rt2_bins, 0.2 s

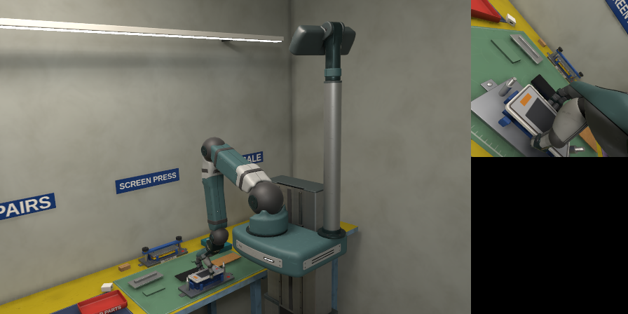R 29 -428 58, -8 -1 -100, 1 -100 1, 65, tips 15 5 124, 21 85 125, 4 85 125. Base. Camera 895 869 871, -62 -76 -19, -77 64 -4

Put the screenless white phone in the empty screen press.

0 128 128 126 128 128 128 121 128 128 128 128 128 128 128 128 128 128 128 128
